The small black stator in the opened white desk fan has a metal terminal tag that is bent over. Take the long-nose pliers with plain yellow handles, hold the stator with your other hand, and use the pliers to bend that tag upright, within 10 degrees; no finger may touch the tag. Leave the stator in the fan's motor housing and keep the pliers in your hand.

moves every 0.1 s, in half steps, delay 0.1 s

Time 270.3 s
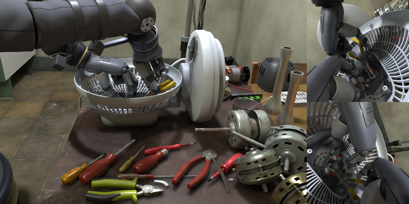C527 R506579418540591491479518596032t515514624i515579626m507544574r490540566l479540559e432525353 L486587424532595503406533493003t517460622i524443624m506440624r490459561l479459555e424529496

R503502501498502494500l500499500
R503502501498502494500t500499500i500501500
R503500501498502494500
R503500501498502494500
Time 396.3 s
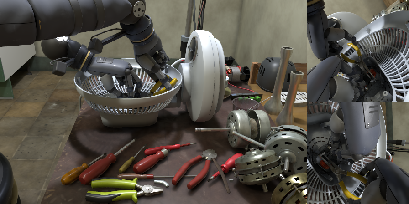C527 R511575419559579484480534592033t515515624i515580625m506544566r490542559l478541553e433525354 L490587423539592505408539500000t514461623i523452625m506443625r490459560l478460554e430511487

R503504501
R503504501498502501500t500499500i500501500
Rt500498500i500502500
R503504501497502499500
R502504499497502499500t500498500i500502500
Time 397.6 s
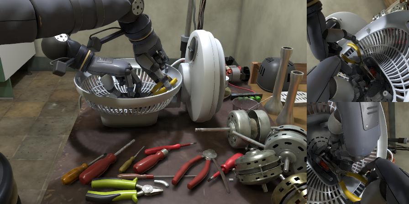C527 R511574419559578480482536591038t515511624i515584625m506544566r490542559l478541553e433524355 L490587423539592505408539500000t514461623i523452625m506443625r490459560l478460554e430511487

R502504499507494501500
R502504499510492502500
R502504499508492503500
R502502499508492503500
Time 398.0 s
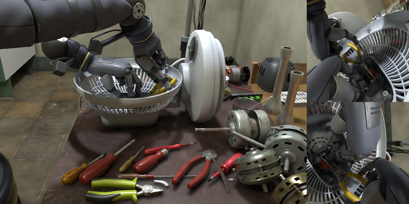C527 R511575420559580488477531592038t515511624i515584625m506544566r490542559l478541553e432526352 L490587423539592505408539500000t514461623i523452625m506443625r490459560l478460554e430511487

R502502499508494503500
R502504499508494503500
R502506499508492503500
hold
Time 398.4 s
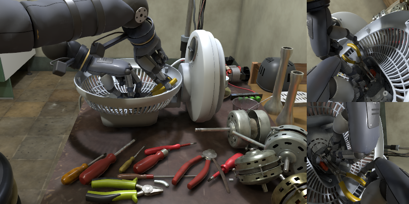C527 R511575420558581496472525592038t515511624i515584625m506544566r490542559l478541553e432527351 L490587423539592505408539500000t514461623i523452625m506443625r490459560l478460554e430511487

R504504498503498501500t500499500m500499503r500500502l500500502
R503502501m500499505r500499505
Rm500500506
Rr500499503l500500502
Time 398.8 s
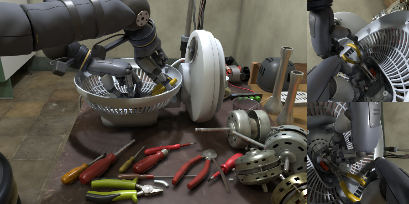C527 R511575420558581497471524593038t515510625i515584625m506544571r490541564l478541555e432527351 L490587423539592505408539500000t514461623i523452625m506443625r490459560l478460554e430511487

Rm500500503r500500502
R503504501497502499500m500500502r500500502
R503504503493506499500l500500502
R503504503491508499500m500500501e504482509
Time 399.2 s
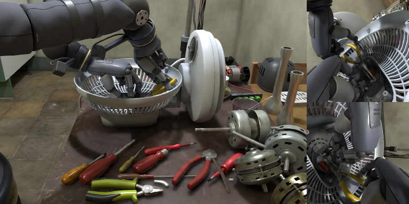C527 R511575420559581494473526592038t515510625i515584625m506544574r490540565l478541557e432527351 L490587423539592505408539500000t514461623i523452625m506443625r490459560l478460554e430511487

R503504503490508498500
R501504502490506498500l501499501
R502504504488506498500
R502504504491506499500
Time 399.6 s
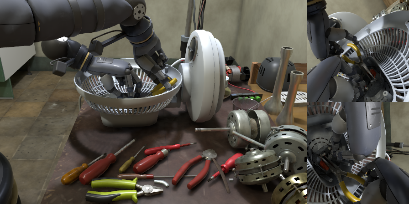C527 R511575420559579485478534591038t515510625i515584625m506543574r490540566l478540559e433524354 L490587423539592505408539500000t514461623i523452625m506443625r490459560l478460554e430511487

Rl501499501
hold
hold
R504504498
hold
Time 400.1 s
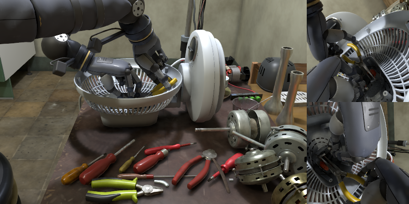C527 R511575420559579483479535591038t515510625i515584625m506543574r490540566l479539560e433523354 L490587423539592505408539500000t514461623i523452625m506443625r490459560l478460554e430511487

hold
Rt500504500i500496500
Ri500495500
Rt500504500i500499500
Rt500501500i501498500
Rt500503500i501496500m500500498r500500498l500500498
Ri501495500m500500497r500500497
Rt500504500m500500497l500500497
Ri500495500m500500497r500500497
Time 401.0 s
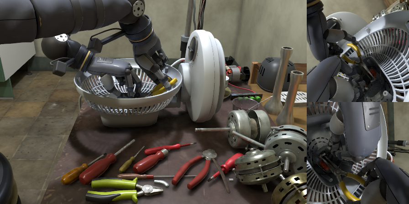C527 R511575420559579483479535591035t515513625i515582625m506544571r490540563l479539557e433523354 L490587423539592505408539500000t514461623i523452625m506443625r490459560l478460554e430511487

Rm500500497r500501498l500501498
Rr500501498
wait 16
Rt501504500l501500499
hold
hold
hold
hold
Rt501502500i500497500
Rt500501500i500499500
Rt500499500i500501500
Rt500498500i500502500
hold
hold
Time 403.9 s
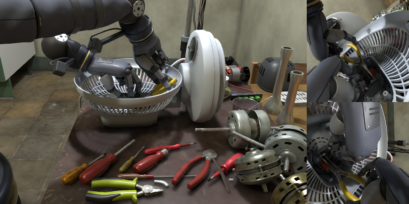C527 R511575420559579483479535591038t515511625i515584626m506544569r490541561l479540555e433523354 L490587423539592505408539500000t514461623i523452625m506443625r490459560l478460554e430511487

hold
R505502502t500499500m500500503r500500502l500500502
Rm500500504r500499503l500499502
R508500503498500501500m500500504l500499503
R508500503r500500502l500500502
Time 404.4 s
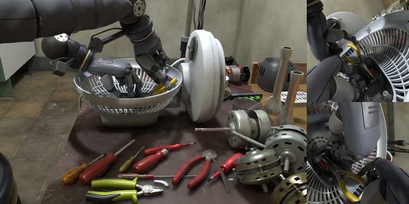C527 R512575420559579483479536591038t515510625i515584626m506543572r490540563l479539557e433523355 L490587423539592505408539500000t514461623i523452625m506443625r490459560l478460554e430511487

R507500506
R506502504499502498500r500500501
hold
Rt500501500i501498500m500500501r500500501l501500501
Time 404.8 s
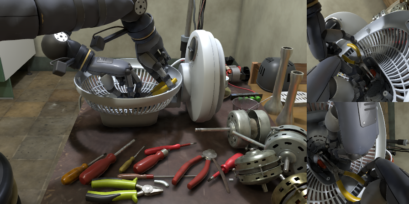C527 R512574421560578482480536591039t515510625i515584626m506543573r490540565l478540558e433523357 L490587423539592505408539500000t514461623i523452625m506443625r490459560l478460554e430511487

Rt500503500i501496500m500500499r500500499l501500500
Rt500500499i500499500m500500501r500500501l500499501
Rt500503500i500497500m500500499r500500499l500500499
Rt500502500m500500498r500500498l500500498
Rt500504500i500496500m500500497
Ri500495500m500500497r500500497l500501498
Rm500500497r500501498l500501498
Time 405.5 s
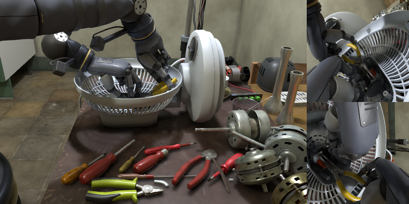C527 R512574421560578482480537591036t515512625i515582626m506544570r490541562l478540556e433523357 L490587423539592505408539500000t514461623i523452625m506443625r490459560l478460554e430511487

Rt500504500
hold
Rr500500499
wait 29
Rt500508499i501492499m500500499
R502502499503498501500t500511499i501488499m500501498r500501498l500500498
R504502498505496502500m500500497r500500497
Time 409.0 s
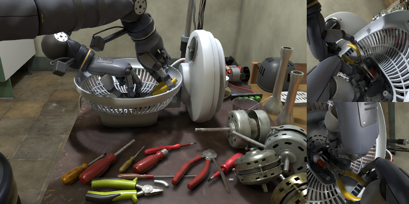C527 R512574421560578482480536591035t515513624i515581625m506544567r490541560l478540555e433523357 L490587423539592505408539500000t514461623i523452625m506443625r490459560l478460554e430511487

R503502497507496501500t500512499i501487499m500500497r500501497l501501498
R502502499507496501500t500512499i501488499m500500497l501501498
R502504499507494501500r499501498
R502504499507494501500m500501498r499501498l500501498
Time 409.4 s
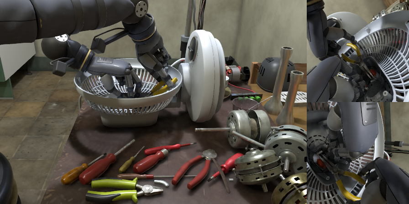C527 R512574421560579489476531592034t515513624i515580625m506544564r490542557l479541552e433524354 L490587423539592505408539500000t514461623i523452625m506443625r490459560l478460554e430511487

R501502497507496501500
R501502497507496501500t502513498i501489498
R502502499505496502500
hold
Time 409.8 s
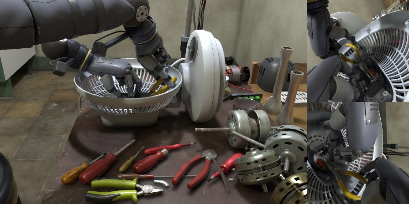C527 R512574420560580494474527593031t515515624i515578625m506545563r490543556l478542551e432525352 L490587423539592505408539500000t514461623i523452625m506443625r490459560l478460554e430511487

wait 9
Rt503513498i500490499
hold
hold
Rt503511499i501491499
Rt501504500i500496500
Rt500499500i500501500
R503504501500500500500
R503504501498502501500
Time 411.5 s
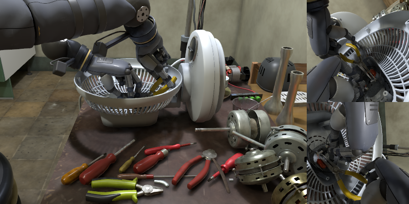C527 R512574420560580494473527593033t515514624i515579625m506545563r490543556l478542551e432525353 L490587423539592505408539500000t514461623i523452625m506443625r490459560l478460554e430511487

R501504502496502502500t500499500i500501500
R501502502496502500500
R503502501496504500500
R504504500496504500500t500498500i500502500
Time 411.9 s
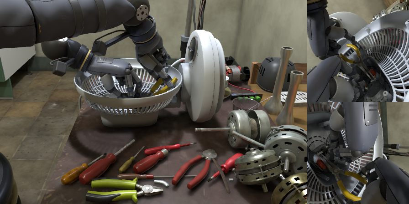C527 R512574421560580491475529592035t515513624i515581625m506545563r490543556l478542551e433525354 L490587423539592505408539500000t514461623i523452625m506443625r490459560l478460554e430511487

R503504501496504500500i500502500
R503504501t500498500
R503504501496502502500
R503504501496502502500t500498500i500501500m500500501
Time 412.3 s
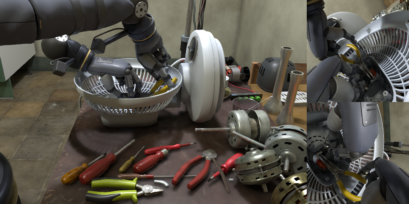C527 R512574421560579488477532592038t515511624i515583625m506545563r490543556l478542551e433524355 L490587423539592505408539500000t514461623i523452625m506443625r490459560l478460554e430511487

R503504503496502500500t500498500i500502500m500499505r500497503l500499501
R503504503496502500500m500498507r500498506l501498505
Rm500498508r500499505l500498504
R502504499m500500506r500500503l501498506
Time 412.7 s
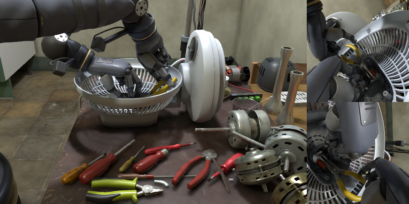C527 R512574421560579484479535591040t515509624i515585625m506543568r490540560l479540554e433523357 L490587423539592505408539500000t514461623i523452625m506443625r490459560l478460554e430511487

Rm500501504r500500502l500499504
Rm500501503r500500502l501499504
Rr500500502
Rr500500502
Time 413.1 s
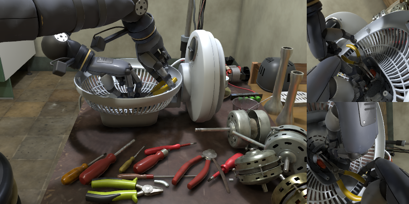C527 R512574421560579484479535591041t515509624i515586625m506544574r490540564l479539559e433523356 L490587423539592505408539500000t514461623i523452625m506443625r490459560l478460554e430511487

Ri500499500r500500502
R503504501r500500502
R505502502
R505502502501498502500i500498501
R505502502
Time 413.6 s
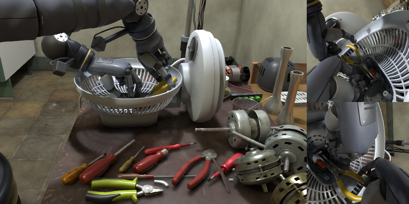C527 R513574421559579485478534591041t515509624i515585625m506544574r490540566l479539559e433523357 L490587423539592505408539500000t514461623i523452625m506443625r490459560l478460554e430511487

R505502502501498502500
R506502504501498502500
R503502503501498502500
hold
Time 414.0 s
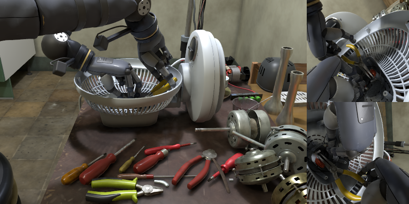C527 R513573422559580486476534591040t515509624i515584626m506544574r490540566l479539559e433523359 L490587423539592505408539500000t514461623i523452625m506443625r490459560l478460554e430511487

Ri500501499
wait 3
Rt501503500i500497500
Rt501505500i500494500
hold
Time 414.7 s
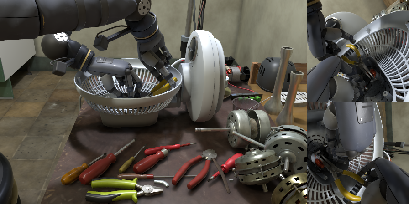C527 R513573422559580486476534591039t515510624i515584625m506544574r490540566l479539559e433523359 L490587423539592505408539500000t514461623i523452625m506443625r490459560l478460554e430511487

Rt500504500i500499500
Rt500503500i501496500m500500499
Rm500500497r500500498l500501498
Rt500504500i500495500r500500497l500500497
Ri500495500m500500497
Rm500500497r500500497l500500498
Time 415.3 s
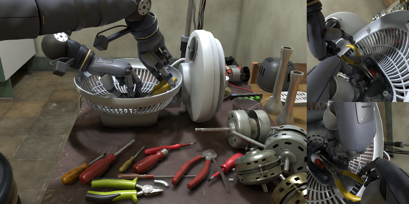C527 R513573422559580486476533591036t515512624i515582625m506544572r490540563l479539557e433523359 L490587423539592505408539500000t514461623i523452625m506443625r490459560l478460554e430511487

Rm500500497r500501498
hold
hold
Rl501501499
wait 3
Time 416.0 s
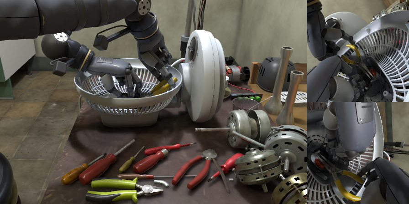C527 R513573422559580486476534591036t515512624i515581625m506544568r490541561l479540555e433523359 L490587423539592505408539500000t514461623i523452625m506443625r490459560l478460554e430511487

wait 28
Rt501508500i500491500r500500499
R504502498503498501500t501513499i501486499m500500498r500501498l500500498
R504502498507494501500t501515498i501485498m500500497r500501497
R502504499509494501500t501515498i501484498l500500498
R502504499507494501500t501515498i502484498m500500497r500501497l500501498
R502504499507494501500
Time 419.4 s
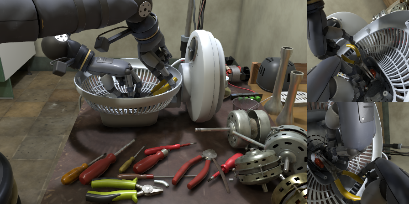C527 R513573422559580492473529592034t515513624i514580625m506544566r490542558l479540553e432524357 L490587423539592505408539500000t514461623i523452625m506443625r490459560l478460554e430511487

R501502497507494501500m500501498
R501502497507494501500
R502504499507494501500
R502504499507494501500
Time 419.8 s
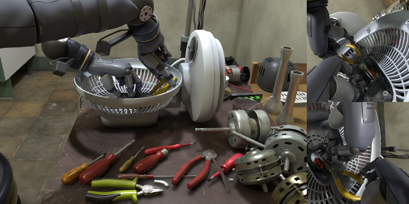C527 R513573422559581498469524592034t515513624i515580625m506545563r490543557l478541552e432526355 L490587423539592505408539500000t514461623i523452625m506443625r490459560l478460554e430511487

R501504497507494501500
hold
R502504499503500501500
hold
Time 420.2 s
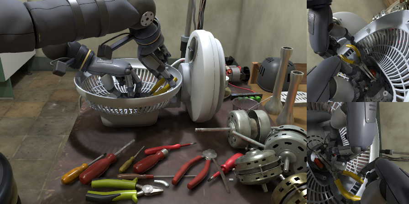C527 R513573422559581503466521592034t515513624i515580625m506545563r490543557l478541552e432527354 L490587423539592505408539500000t514461623i523452625m506443625r490459560l478460554e430511487

hold
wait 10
R499502498501498502500t502518497i502482497l500501499
R497502499503498501500t502523496i502477496
R499502498504496500500t502524496i502476495m500500499
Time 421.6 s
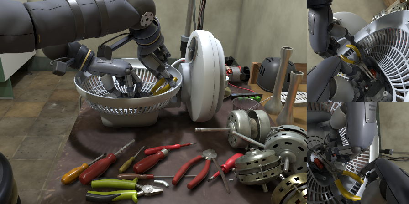C527 R513573421559581504466520592034t515514624i515580625m506545563r490543556l478542551e432527353 L490587423539592505408539500000t514461623i523452625m506443625r490459560l478460554e430511487

R499504498504496500500
R499504498507496501500t503524496
R500502500507494501500
R499502498507494501500
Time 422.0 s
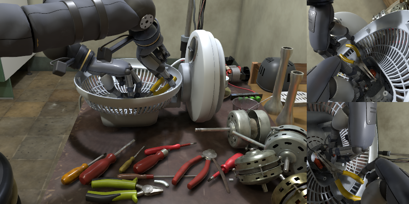C527 R512572421559580509464516592033t514514624i514580625m506545562r490543556l478542551e432528351 L490587423539592505408539500000t514461623i523452625m506443625r490459560l478460554e430511487

R499502498509494501500
R501502497509494501500
R501502497507494501500
R500502500505496502500
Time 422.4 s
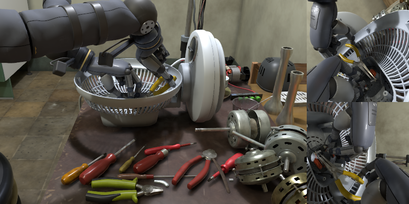C527 R512572421559580515460512591033t514514624i514580625m506545562r490543556l478542551e431530350 L490587423539592505408539500000t514461623i523452625m506443625r490459560l478460554e430511487

R500504500
hold
hold
hold
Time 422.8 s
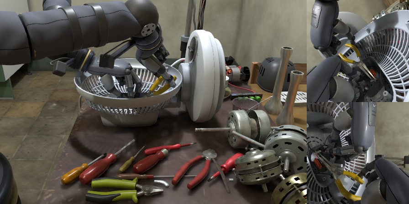C527 R512572421558580517459510591033t514514624i514580625m506545562r490543556l478542551e431530350 L490587423539592505408539500000t514461623i523452625m506443625r490459560l478460554e430511487

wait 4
Rt502523496i503477496
Rt501511499i502489499
R501506502496500502500t500499500i500501500
R502506504494504502500t500498500i500501500
R502506506490506502500
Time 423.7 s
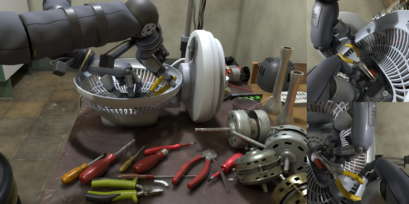C527 R512572421558580516460511591036t514512624i514581625m506545562r490543556l478542551e431530351 L490587423539592505408539500000t514461623i523452625m506443625r490459560l478460554e430511487

R504506505487508501500
R504508505485510500500
R504508505485512500500
R504506505485512500500
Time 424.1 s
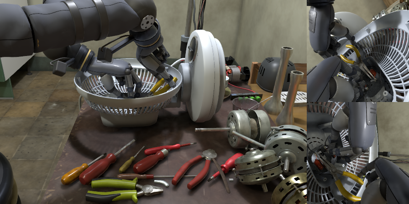C527 R512573422558581504466520592037t514512624i514582625m506545562r490543556l478542551e432527354 L490587423539592505408539500000t514461623i523452625m506443625r490459560l478460554e430511487

R505504502485512500500
R505504502485510500500
R503506503487508499500
R503504501491506499500t500498500i500501500
